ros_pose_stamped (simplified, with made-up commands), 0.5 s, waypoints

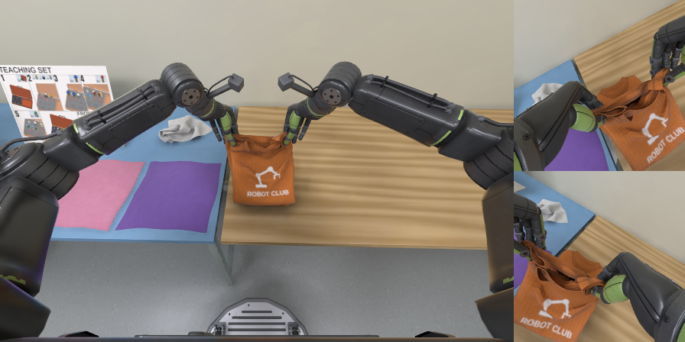R 553 -85 197, -18 28 -94, 98 8 -16, 3, tips 16 35 125, 17 53 126, 3 52 126, -12 47 122, -28 49 109. L 549 66 195, -19 -28 -94, -98 10 17, 1, tips 14 -36 125, 21 -52 126, 4 -53 127, -12 -47 122, -28 -49 109. Base. Head 0 50. Camera 101 0 590, 64 0 -77, 0 -100 0
right_pose: {position: {x: 0.5527, y: -0.0849, z: 0.1965}, orientation: {x: -0.677, y: -0.717, z: -0.041, w: 0.162}}
right_gripper: {position: 0.0029}
right_thumb: {thumb_x: 0.0160, thumb_y: 0.0346, thumb_z: 0.1251}
right_index: {index_x: 0.0168, index_y: 0.0534, index_z: 0.1259}
right_middle: {middle_x: 0.0033, middle_y: 0.0516, middle_z: 0.1261}
right_ring: {ring_x: -0.0125, ring_y: 0.0468, ring_z: 0.1218}
right_little: {little_x: -0.0279, little_y: 0.0493, little_z: 0.1092}
left_pose: {position: {x: 0.5488, y: 0.0656, z: 0.1948}, orientation: {x: 0.670, y: -0.722, z: 0.039, w: 0.170}}
left_gripper: {position: 0.0012}
left_thumb: {thumb_x: 0.0135, thumb_y: -0.0362, thumb_z: 0.1248}
left_index: {index_x: 0.0212, index_y: -0.0521, index_z: 0.1260}
left_middle: {middle_x: 0.0040, middle_y: -0.0527, middle_z: 0.1266}
left_ring: {ring_x: -0.0124, ring_y: -0.0472, ring_z: 0.1219}
left_little: {little_x: -0.0278, little_y: -0.0492, little_z: 0.1094}
base: {forward: 0.0000, left: 0.0000, turn_left: 0.000}
head: {pan: 0.000, tilt: 0.873}

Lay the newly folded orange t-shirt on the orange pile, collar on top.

right_pose: {position: {x: 0.5891, y: -0.0862, z: 0.1589}, orientation: {x: -0.667, y: -0.719, z: -0.011, w: 0.197}}
right_gripper: {position: 0.0000}
right_thumb: {thumb_x: 0.0173, thumb_y: 0.0608, thumb_z: 0.1148}
right_index: {index_x: 0.0196, index_y: 0.0384, index_z: 0.1203}
right_middle: {middle_x: 0.0048, middle_y: 0.0450, middle_z: 0.1221}
right_little: {little_x: -0.0278, little_y: 0.0492, little_z: 0.1092}
left_pose: {position: {x: 0.5854, y: 0.0644, z: 0.1570}, orientation: {x: 0.661, y: -0.722, z: 0.011, w: 0.204}}
left_gripper: {position: 0.0000}
left_thumb: {thumb_x: 0.0180, thumb_y: -0.0616, thumb_z: 0.1148}
left_index: {index_x: 0.0200, index_y: -0.0370, index_z: 0.1195}
left_middle: {middle_x: 0.0044, middle_y: -0.0450, middle_z: 0.1219}
left_ring: {ring_x: -0.0123, ring_y: -0.0474, ring_z: 0.1218}
left_little: {little_x: -0.0278, little_y: -0.0494, little_z: 0.1093}
base: {forward: -0.0003, left: -0.0001, turn_left: 0.001}
head: {pan: 0.017, tilt: 0.871}
